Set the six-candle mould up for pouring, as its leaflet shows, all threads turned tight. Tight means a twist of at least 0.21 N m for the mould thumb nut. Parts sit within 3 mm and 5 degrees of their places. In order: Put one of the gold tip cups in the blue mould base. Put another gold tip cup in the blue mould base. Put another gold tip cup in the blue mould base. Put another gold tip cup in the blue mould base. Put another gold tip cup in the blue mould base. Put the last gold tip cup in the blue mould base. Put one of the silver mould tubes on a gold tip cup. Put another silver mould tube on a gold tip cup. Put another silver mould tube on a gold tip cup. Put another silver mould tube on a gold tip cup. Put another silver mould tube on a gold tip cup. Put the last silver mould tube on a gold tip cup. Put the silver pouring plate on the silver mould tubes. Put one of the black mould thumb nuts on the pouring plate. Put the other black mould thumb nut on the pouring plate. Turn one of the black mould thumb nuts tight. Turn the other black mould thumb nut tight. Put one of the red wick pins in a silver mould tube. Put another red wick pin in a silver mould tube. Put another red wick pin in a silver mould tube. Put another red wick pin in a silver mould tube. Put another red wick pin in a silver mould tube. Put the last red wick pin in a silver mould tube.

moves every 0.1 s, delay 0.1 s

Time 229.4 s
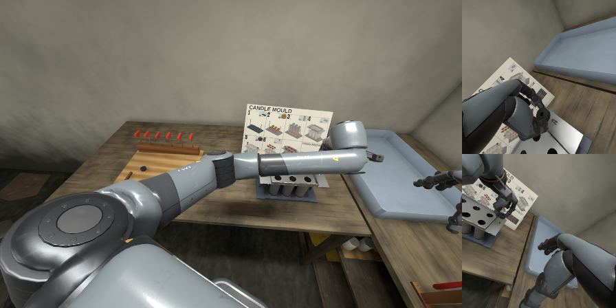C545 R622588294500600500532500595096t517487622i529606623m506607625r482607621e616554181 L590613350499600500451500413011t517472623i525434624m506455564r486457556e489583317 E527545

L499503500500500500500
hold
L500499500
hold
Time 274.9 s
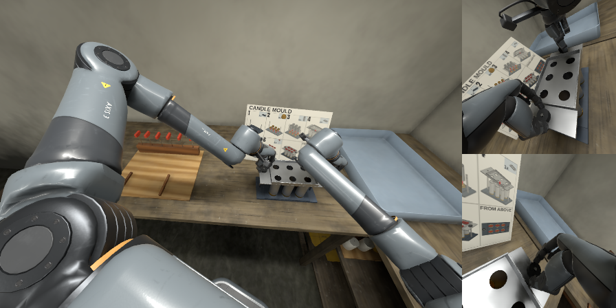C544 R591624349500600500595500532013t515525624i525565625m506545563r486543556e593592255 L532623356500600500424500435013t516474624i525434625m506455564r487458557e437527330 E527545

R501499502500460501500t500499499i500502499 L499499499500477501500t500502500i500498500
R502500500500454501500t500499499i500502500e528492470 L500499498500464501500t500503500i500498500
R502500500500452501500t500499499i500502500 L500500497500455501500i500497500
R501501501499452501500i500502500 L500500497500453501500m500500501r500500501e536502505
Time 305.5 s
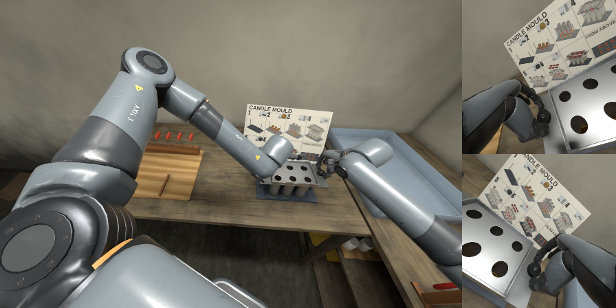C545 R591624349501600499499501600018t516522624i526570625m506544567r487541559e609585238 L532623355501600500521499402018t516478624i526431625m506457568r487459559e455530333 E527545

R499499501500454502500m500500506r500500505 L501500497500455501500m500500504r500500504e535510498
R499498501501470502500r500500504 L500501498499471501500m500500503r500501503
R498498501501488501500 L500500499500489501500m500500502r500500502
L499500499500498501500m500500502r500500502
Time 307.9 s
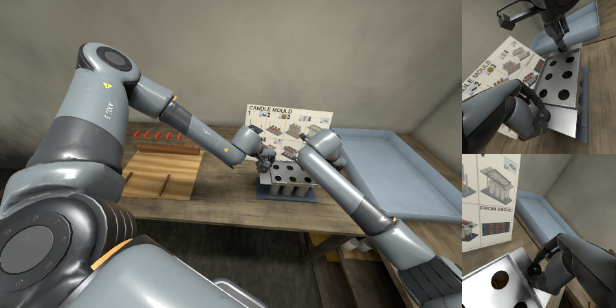C545 R590624349500600500595500530011t515527623i525564624m506544565r487542557e592593254 L532624356500600500423500436011t516473623i525435625m506456565r487459558e438527330 E527545

Rt503512498i499489497m500501499r500501499 Lt501492498i499508497r500499499
R500499500500499500500t501505499i499495499 Lt501497499i500504499
R500499500500496500500t499500500i500501500m500499501r500499501 L500499500500498500500t499500500i500499500m500501501r500501501
R501499500500483500500t500499500r500499501 L500498500500491500500t500501500m500501501r500501501
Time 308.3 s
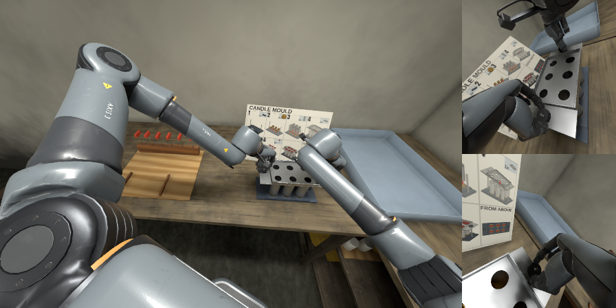C545 R590624349500600500595500532012t516526623i525565625m506545564r486543556e592593254 L532624356500600500424500435013t516474623i525435625m506456564r487458557e438528330 E527545

R502499500500466500500t500498500i500502500 L499498499500484500500t500501500i500498500
R502499500500456501500i500502500 L499499498500472501500t500502500i500498500e513501503
R501500501500453501500t499499500i500502500 L500500497500460501500t500503500i500497500
R501501501500452501500t499499499 L500500498500453501500t500502500e534501505
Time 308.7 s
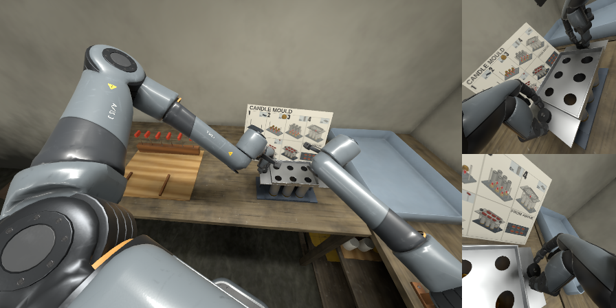C545 R591624349500600500567500575016t516523624i525567625m506543564r487542557e601592246 L532623356500600500450500414016t516476623i525432625m506457564r487459558e440528331 E527545

R500501501499452502500m500500501 L499501498500452501500i500498500m500500501r500500501
R500500501499451502500t501500500i500501500m500500505r500499504 L499500498501452501500t501500500m500500505r500501504
R499499502500452502500i500501500m500500506r500499505 L499501498501453501500m500500506r500501506e540506501
R499499502501452502500i500501500m500500506r500499506 L500500498501452501500m500500506r500501506
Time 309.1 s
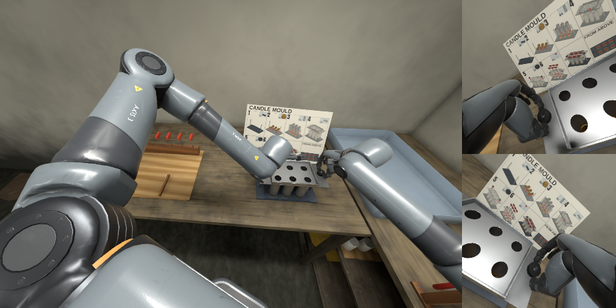C545 R591624349501600498500502600017t515523623i526569625m506543567r487541559e609586238 L532623355501600500520499402018t516478623i526430625m506457567r487460560e454530333 E527545

R499499501501454502500t501500500m500500504r500500504 L501499498500454502500m500500505r500500505
R499498501501468502500i500501500m500500504r500500504 L501500498500469502500m500500504
R497498501500486501500 L500501499500487501500
L499500499m500499502
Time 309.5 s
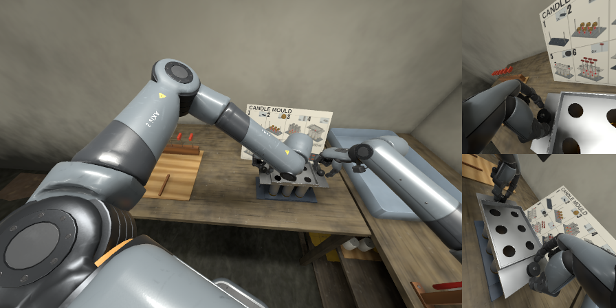C545 R590624350500600500448500586017t516523623i526570625m506543573r487540565e610580241 L532623354500600500567500426018t516478623i526430625m506457574r487460566e467534332 E527545

Rm500501501r500500501 Lr500500501
hold
hold
R500501500500491501500t500504500i499496500 L500501500500491500500t500496500i499505500e506501499
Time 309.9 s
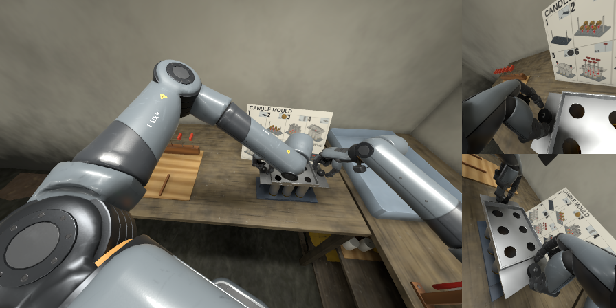C544 R590623350500600500447500585018t516523623i526570625m506544574r487540566e610580242 L532623354500600500568500427018t516478623i526430625m506456575r487460567e468535332 E527545

R499502500500483501500i499495500 L500501500500483500500t500495500
R499501501t500504500 L500501500i499506500
R500501501500502500500t500499500i499495500 L500501500500502500500t501500500i500502500
R501501500500522499500t501505499i500495499 L499501501500522500500t502496499i500507498m500500499r500500499
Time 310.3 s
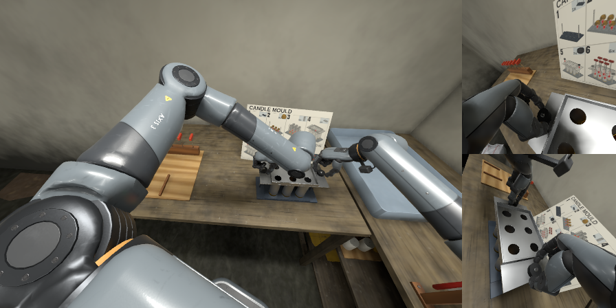C545 R590624350500600500436500577015t517524624i525567625m506544575r487540566e609579244 L532624353500600500578500437014t516475624i525433626m506456575r487460567e471536332 E527545

R502502499500540499500t501511498i499491497m500500497r500500497 L499501502500539500500t502490498i499512496m500500497r500500497e476488502
R502501498500547499500t501516496i499487495e501516482 L500500502499547499500t501487497i499513496
R501500498501550499500t502514497m500500497r500500497 L500500501499550499500t501485496i499512496m500500497r500500497
R500500499501551499500i499486496m500500497r500500497 L500500501500551499500m500500497r500500497e460490499
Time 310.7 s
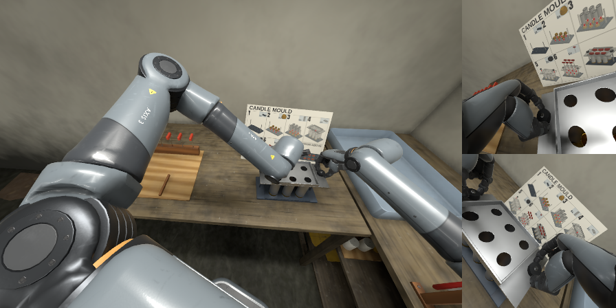C544 R591624350500600499489501599011t515527623i525565625m506544572r487541564e610583238 L532624355500600499530500405012t517474623i525436625m506456572r487460564e462532333 E527545

R501500499501552499500i499486496m500500497r500500497 L501500501500552499500i499513496m500500497r500500497
R500500499501552499500t504513497m500500497 L501500501499552499500m500500497r500500497
R500500499500552499500m500500497r500500497 L501500502499552499500i499514496m500500497r500500497e464496494
R500500499500552498500 L501499501500543499500
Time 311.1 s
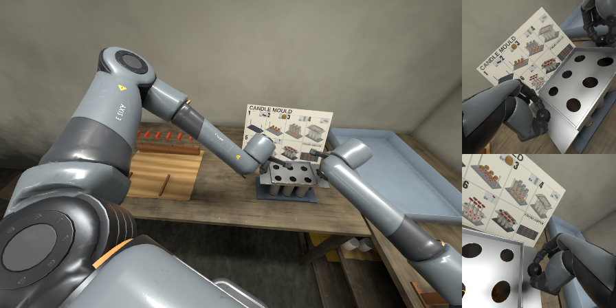C545 R591624349499600500562501578011t515527623i525564625m506544569r487541561e604591241 L532624356499600500455499411011t516473623i525435625m506456569r487460561e445529332 E527545

R499500499500551498500m500500497r500501497 L501499501500533499500t502487497m500500497r500499497
R499499499500533499500 L501500501499519499500
R500499499499512499500t504514497m500500497
Rm500501498r500501499 L500499500m500499498r500499499
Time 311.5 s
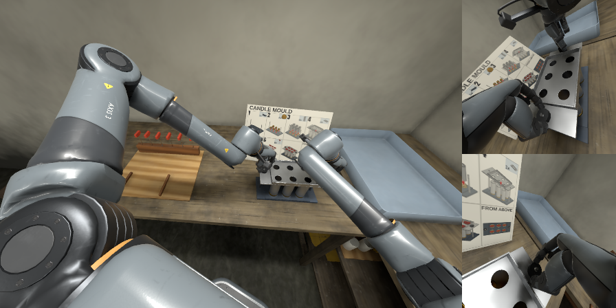C545 R591625348500600501595500531011t515527623i525564625m506544565r487541558e592594253 L533624356500600500423500436011t516474623i525436625m506456566r487459557e438528330 E527545

Lt501491498i499509497m500499498
R500500500500500500500 Lt501494499i499506498r500498499
Lr500499500
Lm500501501
Lr500500501
L499499499
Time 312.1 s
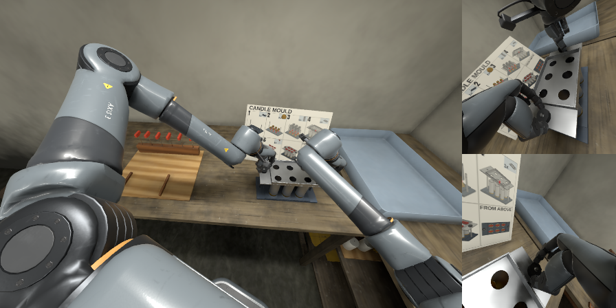C545 R590625349500600500595500530012t515526623i525564625m506545564r487542557e591594254 L533624356500600500423500436013t516474623i525435625m506456564r486457557e438528330 E527545

hold
hold
R500499500500498500500t504511498i499489497 L500499500500498500500t501495499i500506498
R500498500500496500500t502504499i500496499 L500498500500496500500t500498500i500502500
R500498500500496500500t500499500i500501500 L499497499500496500500t500501500i500499500
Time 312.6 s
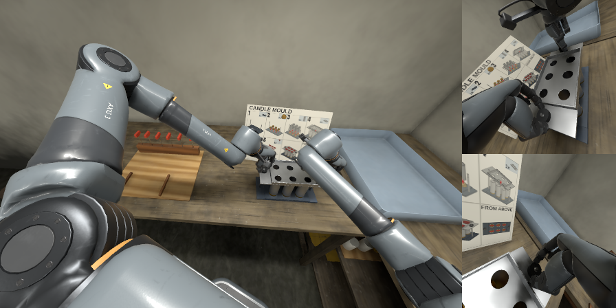C545 R591624349500600500595500532012t515526623i525564625m506545564r487542557e592594254 L532624356500600500424500435012t516474623i525435625m506456565r486457557e437528330 E527545

R500497500500496500500i500501500 L499496499500496500500t500501500i500499500
R500494500500496500500t500499500i500502500 L500495500500495500500t500502500i500498500
R500492500500495500500t500498500i500502500 L500493499500495500500t500503500i500498500
R500490500500495500500t500496500i501504500m500500501e508494498 L500491499500496500500t500503500i500496500m500500501r500500501
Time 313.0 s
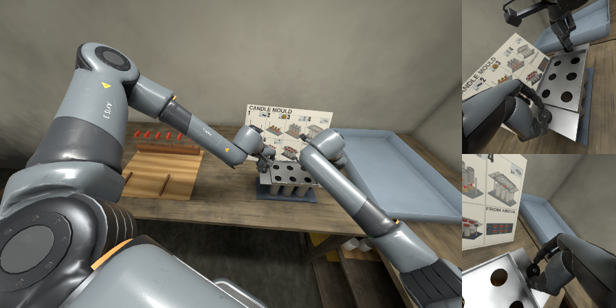C545 R591623349500600500592500538015t515524623i525566625m506545564r487542557e593593253 L532622356500600499429500429015t516476623i525433625m506456565r486457557e437527330 E527545

R500490500500496500500t501497500i501504500m500499505r500499505 L500489500500496500500t501502500m500501505r500501504e501491497
R500493500m500498507r500498506 L499493500m500501507r500502506
Rt501500500i500502500m500499508r500498507 Lt501501500m500501507r500502507
Rm500500506r500499505 Lm500500505
